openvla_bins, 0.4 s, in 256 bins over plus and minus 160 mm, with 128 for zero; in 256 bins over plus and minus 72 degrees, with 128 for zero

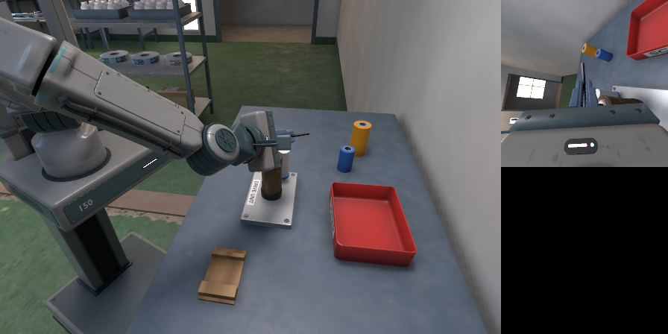R 81 -66 649, 64 -17 75, 16 98 8, 5. Camera 523, -3 -81 -59

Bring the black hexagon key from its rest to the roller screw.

136 136 131 131 119 148 0
